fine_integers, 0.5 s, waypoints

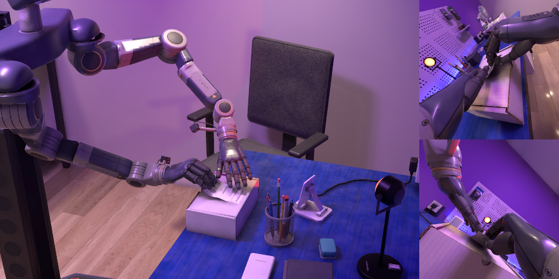R 519 45 852, 87 -11 -47, 47 -6 88, 0, tips 15 43 124, 21 54 125, 4 54 125, -12 50 121, -28 53 110. L 555 129 808, 8 -21 -97, -38 90 -22, 29, tips 55 -104 74, 27 -144 97, 4 -153 102, -18 -145 97, -39 -123 85. Base. Camera 864 -1363 1722, -21 87 -45, 97 23 -2
51923,4456,85248,16387,14450,8657,0,1523,4320,12396,2086,5449,12489,441,5446,12488,-1184,5007,12111,-2802,5262,10954,55490,12877,80759,-6051,30202,-3432,2935,5517,-10409,7436,2703,-14373,9669,440,-15316,10185,-1794,-14527,9697,-3946,-12259,8523,0,0,0

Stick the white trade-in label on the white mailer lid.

51953,4466,85257,16386,14456,8647,0,1527,5134,12098,2049,4868,12280,458,5071,12309,-1251,4933,12039,-2795,5259,10955,55555,12842,77695,-6055,30181,-3459,2928,5524,-10405,7438,2710,-14375,9665,447,-15254,10242,-1800,-14515,9711,-3945,-12270,8511,2,2,-3
